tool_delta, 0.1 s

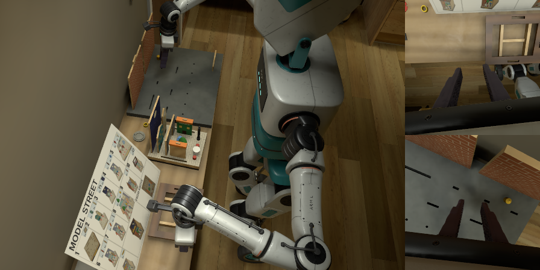R -104 1125 1169, -13 99 2, -12 -3 99, 36. L 10 1050 365, 0 100 0, 3 0 100, 45. Base. Camera 1207, 5 82 57, 100 -6 0

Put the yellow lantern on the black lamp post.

R505550512499502515500 L500500500 B500500500
